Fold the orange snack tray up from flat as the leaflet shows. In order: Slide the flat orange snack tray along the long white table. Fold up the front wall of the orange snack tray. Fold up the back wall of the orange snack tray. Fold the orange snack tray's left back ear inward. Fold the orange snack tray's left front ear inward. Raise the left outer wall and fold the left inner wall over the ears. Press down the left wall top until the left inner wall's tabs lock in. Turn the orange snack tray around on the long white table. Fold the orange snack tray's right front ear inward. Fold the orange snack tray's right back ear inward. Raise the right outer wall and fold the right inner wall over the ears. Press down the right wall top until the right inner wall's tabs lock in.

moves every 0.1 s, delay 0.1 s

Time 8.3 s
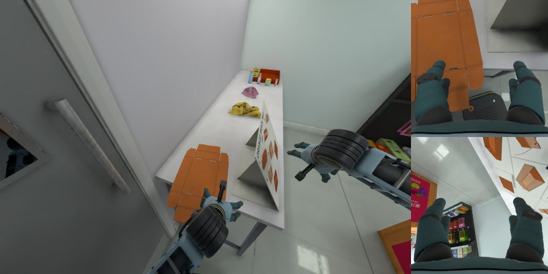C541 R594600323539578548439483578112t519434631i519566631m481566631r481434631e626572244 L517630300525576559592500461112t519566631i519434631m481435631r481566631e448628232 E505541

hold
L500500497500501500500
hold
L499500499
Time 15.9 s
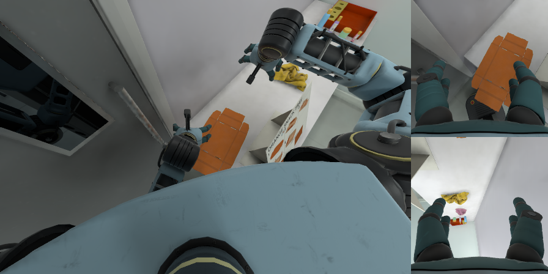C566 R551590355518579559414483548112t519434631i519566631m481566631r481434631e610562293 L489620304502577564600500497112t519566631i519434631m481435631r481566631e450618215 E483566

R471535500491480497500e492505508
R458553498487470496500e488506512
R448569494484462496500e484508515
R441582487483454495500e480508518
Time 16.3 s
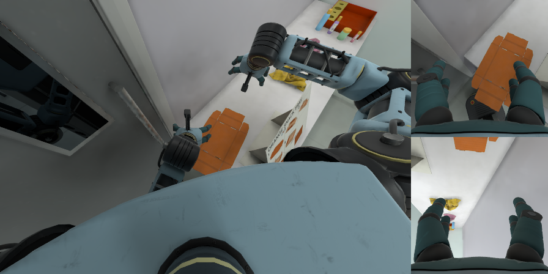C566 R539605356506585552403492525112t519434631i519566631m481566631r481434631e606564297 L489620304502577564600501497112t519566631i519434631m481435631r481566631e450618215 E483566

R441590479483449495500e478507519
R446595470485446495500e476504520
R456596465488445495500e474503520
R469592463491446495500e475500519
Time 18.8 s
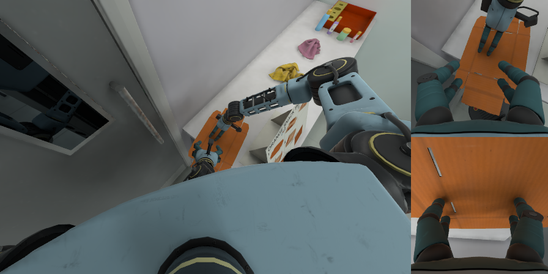C566 R520677335477596513451500413112t518432630i519566631m481566631r481434631e584569312 L508651293510572568596512474058t519536631i519462631m481462631r481540632e444617208 E483566

R487507469t501503501i500499501 L543529474505519507500t500495500i500511500m500511500r500489500
R487508469501501500500 L544525473505521507500t500494500i500505500m500505500r500489500e507501506
R488508474t501504502 L544521473505522508500i500506500m500504500r500494500e509501508
R493508485503501500500t501505502 L540517476505521507500t500497499i500503499m500503499r500497499e508501508
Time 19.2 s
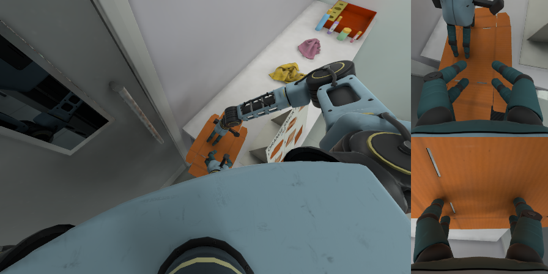C566 R517677327477596512451499413112t518432630i519566631m481566631r481434631e584571311 L522661285519570569587521456040t519528632i519471632m481472632r481529632e446617209 E483566

R498508495504501499500 L535513479505518506500t500494499i500510498m500510498r500492498e509500507
Rt501505502 L526509484504514505500t500499500i500501500m500501500r500498500
Rt501505502i500498501 L518506489503510503500t500501500r500499500
Ri500497501 L510503494
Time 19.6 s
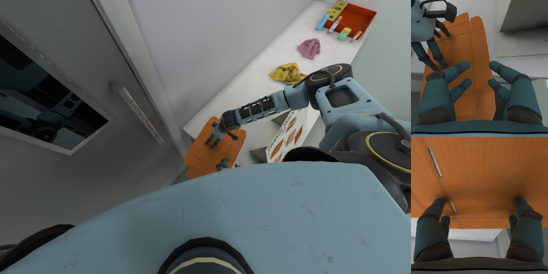C566 R516677325477596514451501413112t518433631i519568630m481566631r481434631e584572311 L533665279526568569576530442030t519523631i519477631m481478631r481524631e449617210 E483566

Ri500496501 Lm500498500
Ri500495502 Lr500501500
Rt502504502
Ri500494503
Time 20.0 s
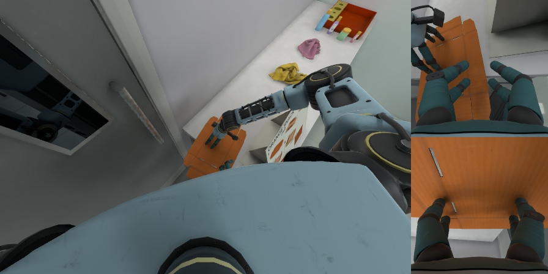C566 R516677325477596514451501413112t519434631i519568630m481566631r481434631e584572311 L535665278529567569573531439035t519526631i519475631m481475631r481525631e449617211 E483566

hold
Ri500493503
hold
L499500501
Ri500492503
hold
Ri500491503
Rt501505501
hold
Ri500490504
hold
L499502500501500502500
Rt501506502i500489504 L500508499504500505500
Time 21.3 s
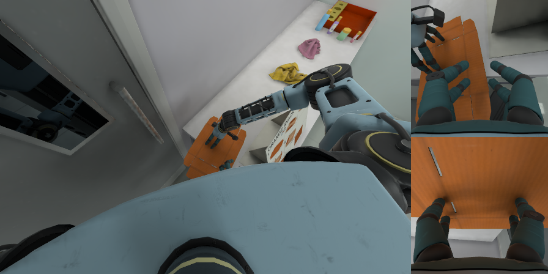C566 R516677325477596514451501413112t519433630i519568630m481566631r481434631e584572311 L535665278528567569573531439035t519526631i519475631m481475631r481525631e449617211 E483566

L501516499507500509500
Rt501506503i500488505 L502525498510499513500
L500528499511499514500
Ri500487505 L496526501509500511500
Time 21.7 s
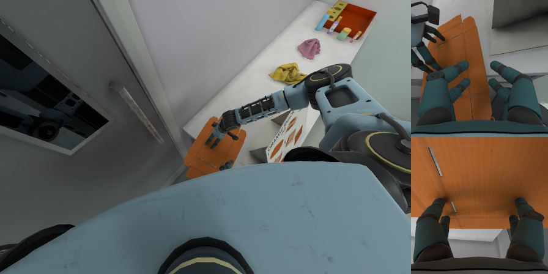C566 R516677325477596514451501413112t519433631i519568631m481566631r481434631e584572311 L535672278520563575569545444035t519526631i519474631m481475631r481525631e455617212 E483566

L490519505506500507500
L484511508503500504500
Ri500486504 L483501509499500499500
L486492508494500493500
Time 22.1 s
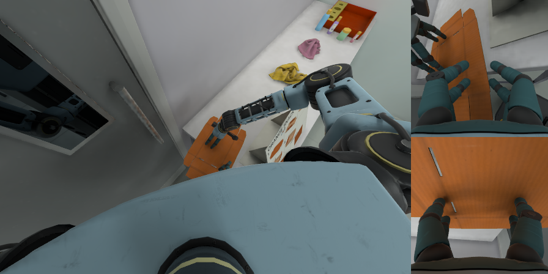C566 R515677325477596514451501413112t519434631i519568631m481566631r481434631e584572311 L532677280516560578566552446035t519526631i519474631m481475631r481526631e454617213 E483566

Rt500506502 L490486508490499488500e477503498
R501508500i500486505 L491484508488497485500e478502499
Rt500507502 L491482511490495486500r500494499
Ri500485505 L489478515493494490500r500492499
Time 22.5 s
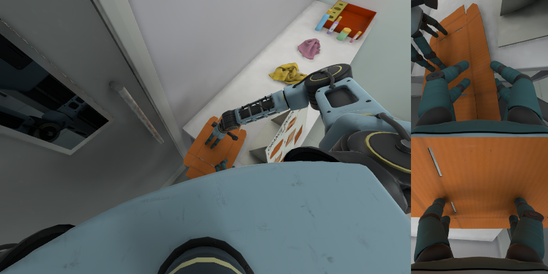C566 R515677325477596514450501413112t518433631i519568630m481566631r481434631e584572311 L529673282522566572573538443035t519526631i519474631m481475631r481531632e448618213 E483566

L484476519497492495500r500490499
L478478522499492498500r500490499
Ri500484505 L473483523500491500500r500490499
L470491522501492501500r500490498
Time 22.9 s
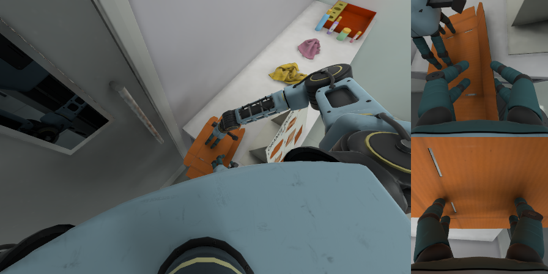C566 R516677325477596514450501413112t518434631i519568631m481566631r481434631e584572311 L524666286521568571579531447035t519526631i519474631m481475631r481529631e445618212 E483566

Rt501507503 L471498520502493501500r500490498
Ri500483505 L474505516r500490498
L478509513r500489498
L482512510
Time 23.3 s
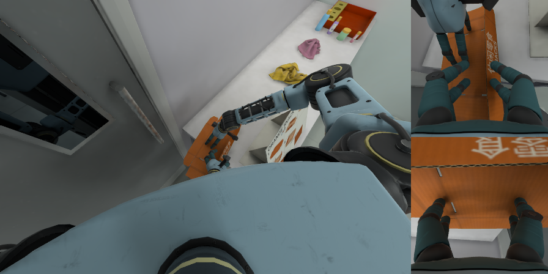C566 R516677325477596514450501413112t518434631i519567631m481566631r481434631e584572311 L516666292516567573582532453035t519526631i519474631m481475631r481527631e442618213 E483566

L486512508
Rt501507502i500482505 L488511507500499501500
L491509506
L492509505r500489499
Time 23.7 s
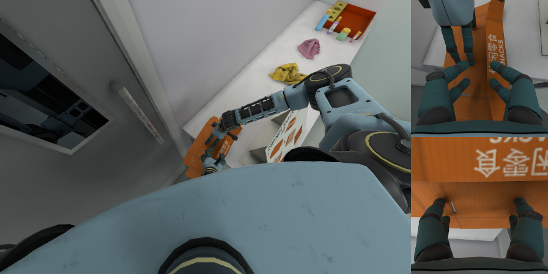C566 R515677325477596514450501414112t518434631i519567631m481566631r481434631e583572312 L513668294516567573583531453035t519526631i519474631m481475631r481527631e440618214 E483566

Lr500489499
hold
Lr500488499
Ri500482505
L493508504
Rt502507503 L494506504r500487499
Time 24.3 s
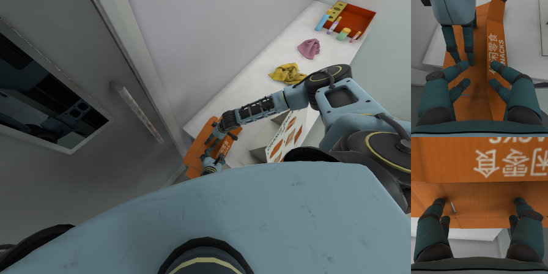C566 R515677325477596514450500414112t518434631i519567631m481566631r481434631e583572312 L512668294517567572583530453035t519526631i519474631m481475631r481527631e440618214 E483566

L496498503499500501500e497500504
Rt502508503 L499486501497500497500e495500502
L499476502495500493500e490500501
Rt501508502 L496470503493501488500r500490498e484499501
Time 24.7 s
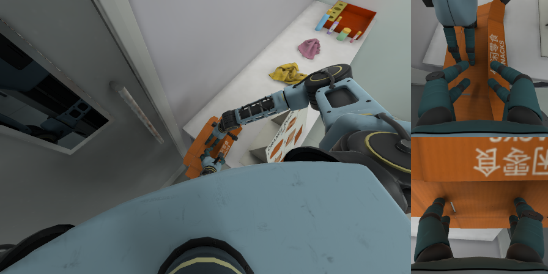C566 R516677325477596514450501413112t519434631i519567631m481566631r481434631e584572311 L512665294519569570584525453035t519526631i519474631m481475631r481519631e439618213 E483566

Ri500481506 L491471506491501484500r500500499e477497502
Rt500508502 L483477510490500481500r500508501e471496504
R502506500 L476484514490497480500r500510501e469494505
R501503500 L470490518491494481500
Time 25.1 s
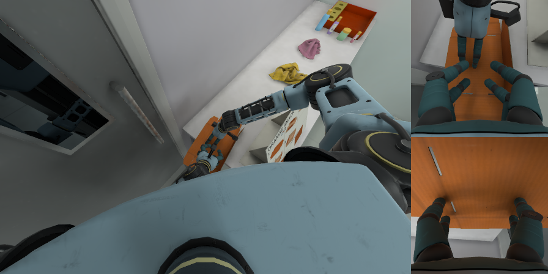C566 R516677325477596514450501413112t519434631i519567631m481566631r481434631e584572311 L508657296532571563587504451035t519526631i519474631m481475631r481521630e431617214 E483566

R503498499t500507503i500480506 L464495521493490482500
R505491497 L460499524493486483500
R513488493 L457501526494483484500
R524490486t499499500 L456502528495482485500
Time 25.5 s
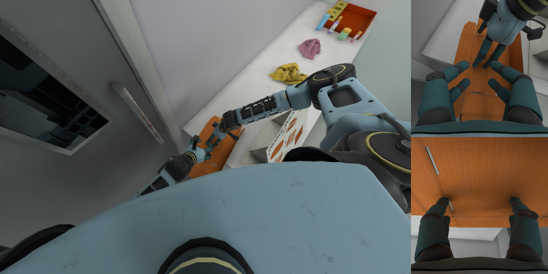C566 R518674323478596515450502413094t519441634i519551636m481566631r481434631e587571309 L495656304537569562592481466035t519526631i519474631m481475631r481525631e424615213 E483566

R529496483t499494498i500504499 L459509527496483488500
R526505484i500514496 L465520525498485491500e496499503
R518512489t500495498i500516495 L473526520499488494500
R510516494i500512496 L482525515499492496500
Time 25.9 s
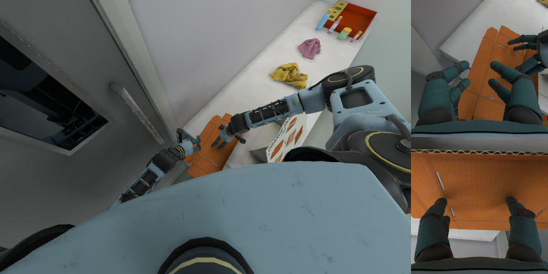C566 R525675319478596516450503413108t518435632i519559634m481566631r481434631e593570306 L485661312535568565594471480035t519526631i519474631m481475631r481525631e421614214 E483566

R504514497 L489518509500495498500
Ri500502499
L498505501500499500500
hold
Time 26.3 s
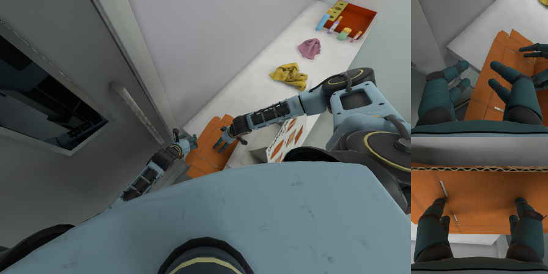C566 R526677319477596514450501413112t518433631i519568630m481566631r481434631e594571306 L482665314533567566594469484035t519526631i519474631m481475631r481525631e423614215 E483566

Ri500498501
Ri500498501
hold
Rt501501501i500497502
Rt501502501
L501499499
Ri500496502
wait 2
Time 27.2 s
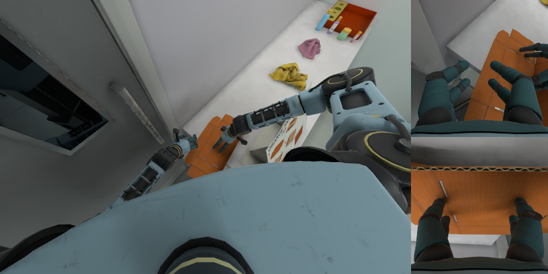C566 R526677319477596514450501413112t518433631i519568631m481566631r481434631e594570306 L482665314533567566594469484035t519526631i519474631m481475631r481525631e423614215 E483566

L505501502500502499500
Ri500495502 L509504505499504496500
Rt501503501 L507513505498504490500
L503523503497503484500
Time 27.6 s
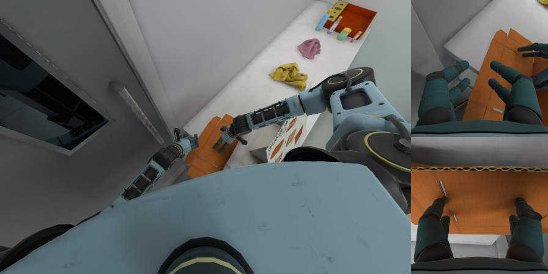C566 R526677319477596514450500413112t518433631i519567631m481566631r481434631e593570306 L485666315538566564592465482035t519526631i519474631m481475631r481525631e422614218 E483566

Ri500494502 L500529500497501482500
Rt502503501 L500529498497500484500
L506522494498499489500
L512513490
